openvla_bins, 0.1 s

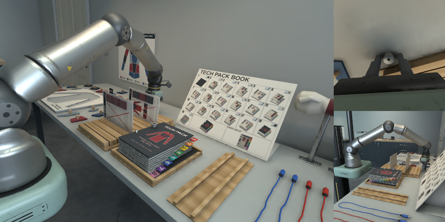R -77 0 1004, -8 94 33, 54 32 -78, 40. Camera 349, 8 -94 -33

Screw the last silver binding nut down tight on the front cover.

128 128 128 128 128 128 0
